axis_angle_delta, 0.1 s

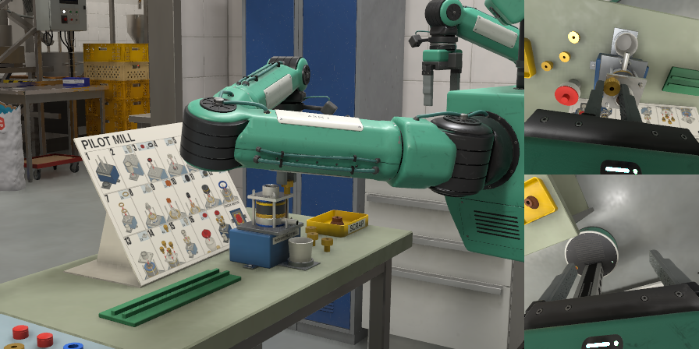R 418 -284 304, -1 -1 -100, 0 -100 1, 110. L 462 234 170, 0 0 -100, -15 99 0, 24. Camera -549 1366 440, 68 -71 -17, -72 -69 0

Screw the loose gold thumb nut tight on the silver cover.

right position: 0.0 -0.1 0.0
left position: -0.1 -0.1 0.0; rotation: -0.02 0.00 -1.00 29.3; gripper: 0.0
